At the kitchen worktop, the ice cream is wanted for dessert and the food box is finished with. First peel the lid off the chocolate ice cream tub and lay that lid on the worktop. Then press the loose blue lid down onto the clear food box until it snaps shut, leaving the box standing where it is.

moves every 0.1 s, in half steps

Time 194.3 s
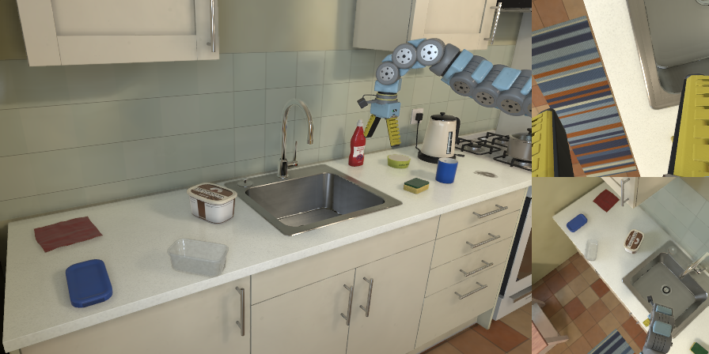C522 R596589572500600500451500587092e646532546

hold
E495510
E484535
E471566
E461589
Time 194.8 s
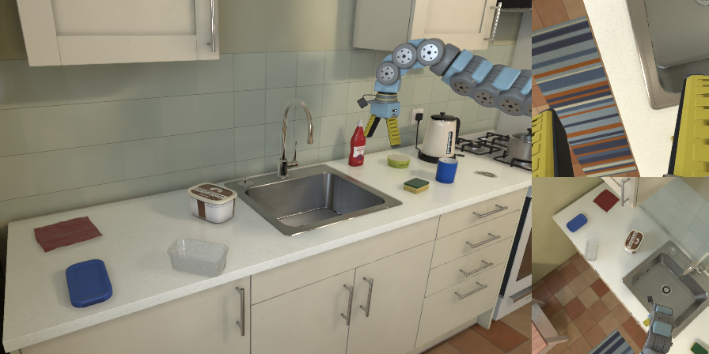C522 R596589572500600500451500587092e646532546

E460592
E468572
hold
hold
hold
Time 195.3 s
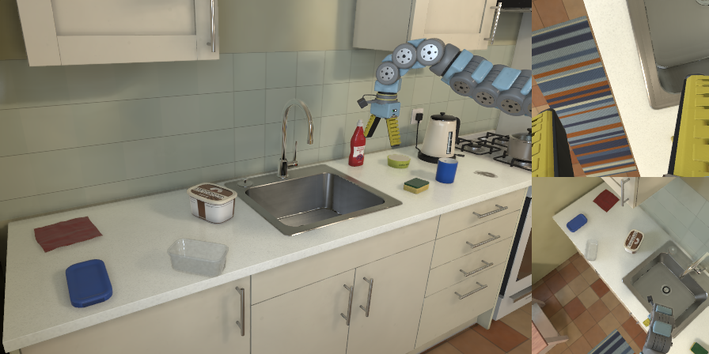C522 R596589572500600500451500587092e646532546

hold
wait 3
B502500499
B508500496
B516500492
B526500488
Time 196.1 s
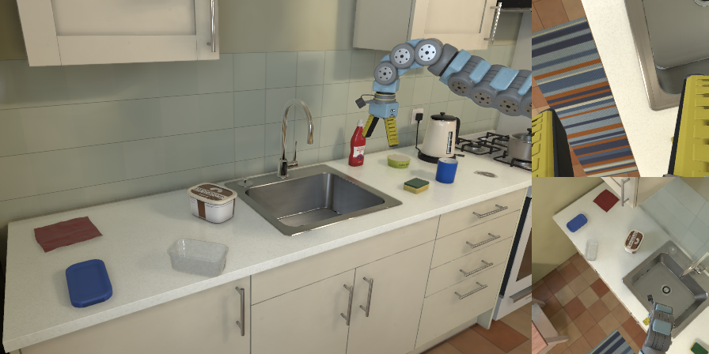C522 R595589572500600500452500588092e643532545

B535500484
B543501480
B549502476
B555503474
B560505472
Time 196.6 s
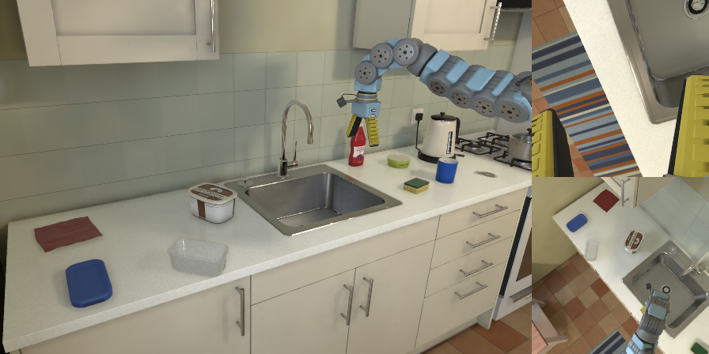C522 R579589572500600500460500591092e625532541

B564506470
B566507468
B566509468
B565511469
B564513469
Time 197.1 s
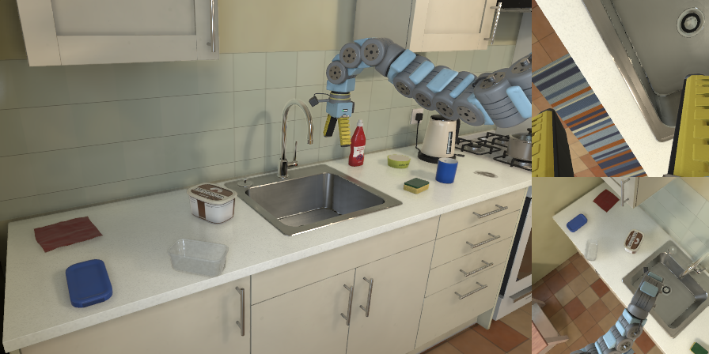C522 R557589571500600500471500596092e600532535

B561513471
B556513473
B550514475
B544513478
B537511482
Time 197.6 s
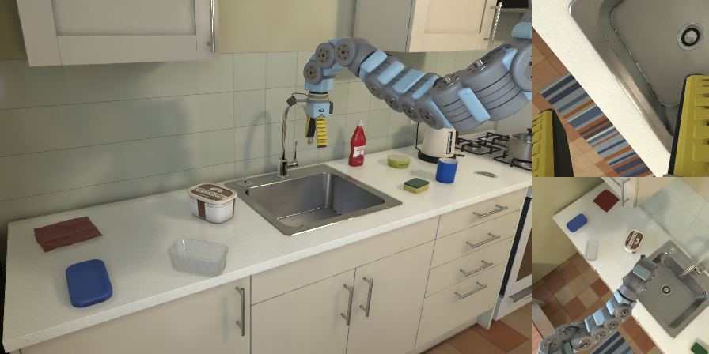C522 R541589569500600500481500598092e580532529

B529509486
B520507489
B511505494
hold
hold
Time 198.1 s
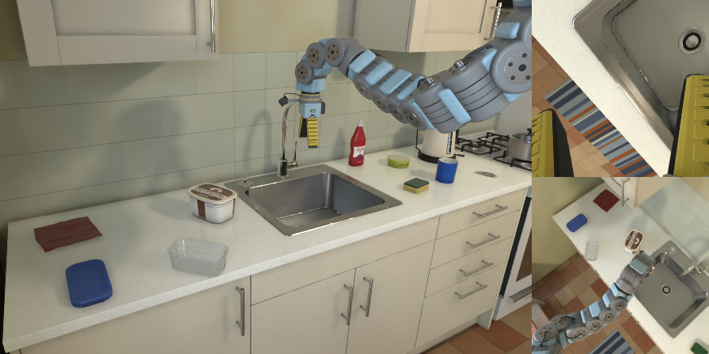C522 R536589568500600500484500599092e573532526

hold
hold
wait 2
R500506500e500506500
R500516500e500516500
R500526500e500526500
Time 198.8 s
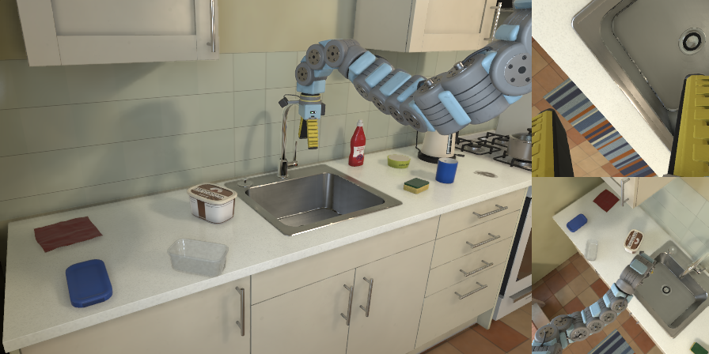C522 R536591568500600500484500599092e573534526

R500534500e500534500
R500542500e500540500
R500548500e502544499
R500544500e502542499
R502540499e502540499
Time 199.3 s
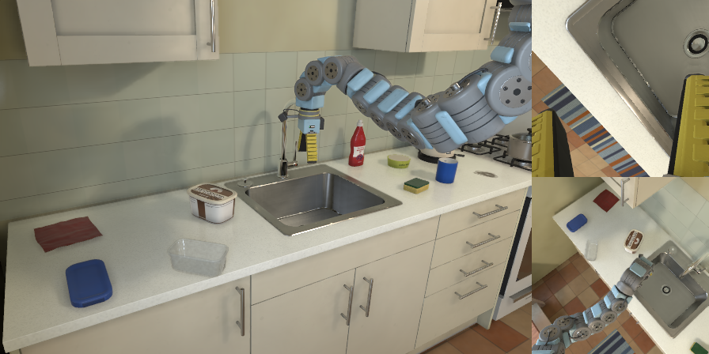C522 R536603568500600500484500599092e573545526

R500540500e500540500
R500538500e500538500
R500536500e500538500
R500540500e500540500
R500540500e500540500
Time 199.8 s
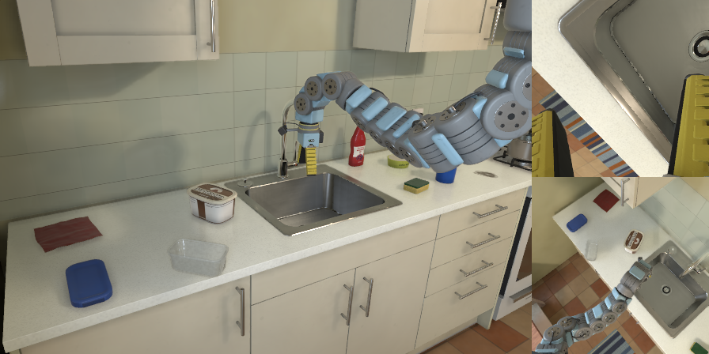C522 R536614568500600500484500599092e573556526

R500536500e500538500
R500538500e500540500
R500542500e500542500
R500544500e500542500
R500540500e500540500
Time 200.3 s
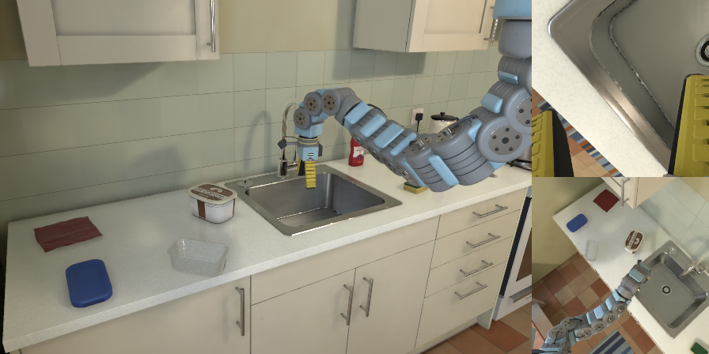C522 R536625568500600500484500599092e573568526

R500538500e500540500
R500542500e500542500
R500542500e500542500
R500540500e500542500
R500542500e500542500
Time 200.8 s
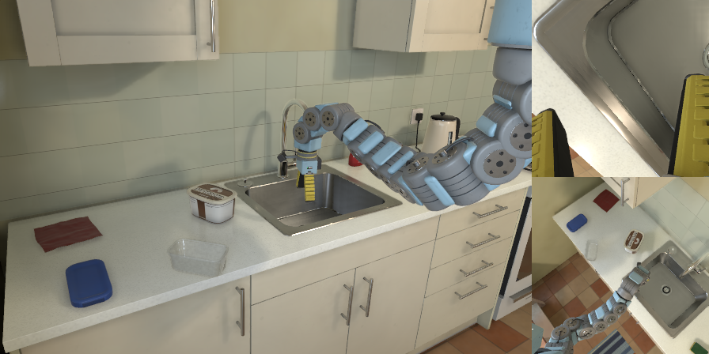C522 R536637568500600500484500599092e573579526

R500542500e500542500
R500542500e500542500
R500538500e500540500
R500530500e500536500
R500522500e500526500
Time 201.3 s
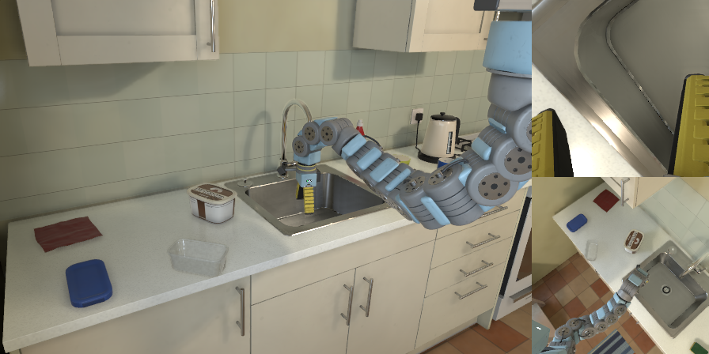C522 R536647568500600500484500599092e573590526

R500512500e499512498
Re500504500
hold
hold
hold
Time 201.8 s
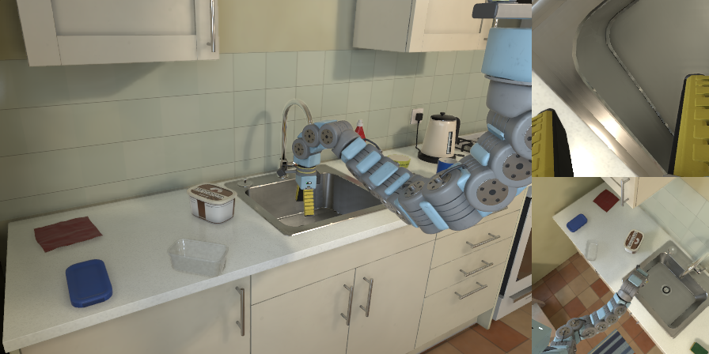C522 R536649568500600500484500599092e573592526

R500502500
R492502503504498502500
R477500506513496505500e512518504
R454496508524492510500e517526496
R435492511536486516500e516534489
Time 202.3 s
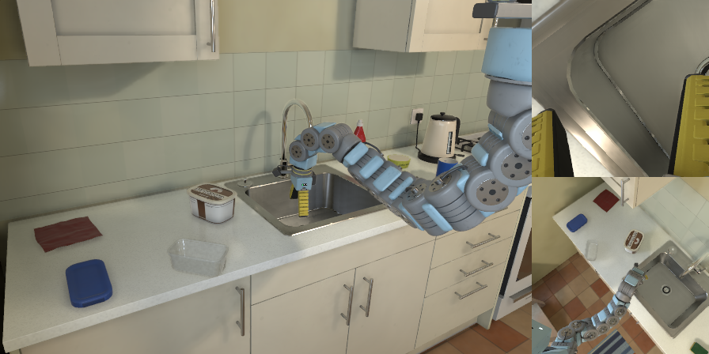C522 R529648570495599513480486597092e575595526

R417486507544484521500e513542481
R417480499546482521500
R417468489550480523500
R426460481552480522500
R433452474552480522500
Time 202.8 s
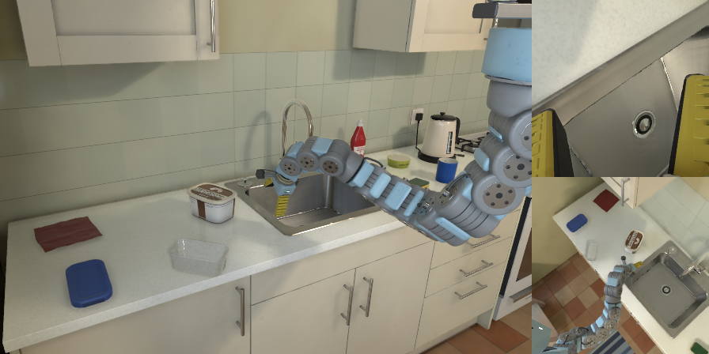C522 R507640567471580553471440575092e577604518

R437446469550478523500
R443444464549478522500e509570457
R450444464546478521500e503576459
R453436464545480522500
R469458473533486516500
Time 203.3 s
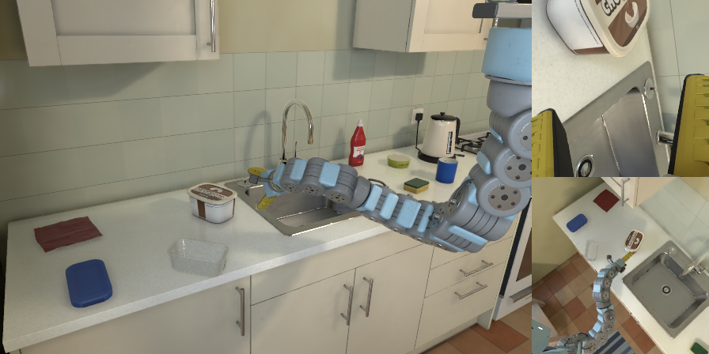C522 R494626558448547572474412539092e580615508

R481476484520490511500e508518487
Re503514493
hold
hold
hold
hold
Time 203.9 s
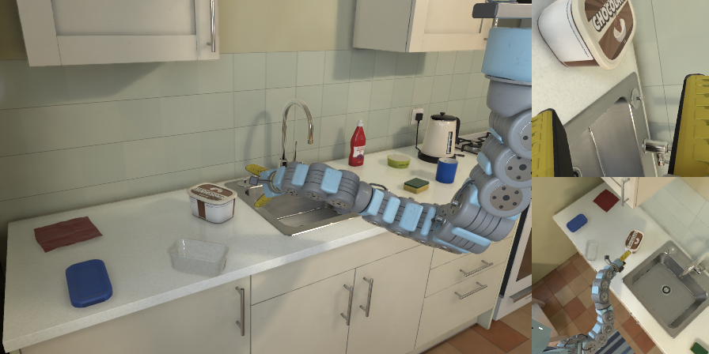C522 R492624557445541573476409533092e581618506

R494512516507506503460
R490526531515512504460
R484538543520514508460
R484546555524518510469e457564462
R483548553526520509500e446572450
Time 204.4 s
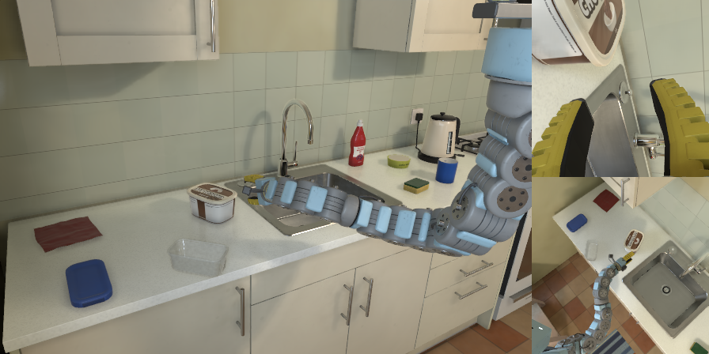C522 R489631567452527583484404522051e575627501

R483546546525518507500e441560453
R480542538522516507500e441538461
R482536534518514505500e443522471
R476526524512508504500
R470516516
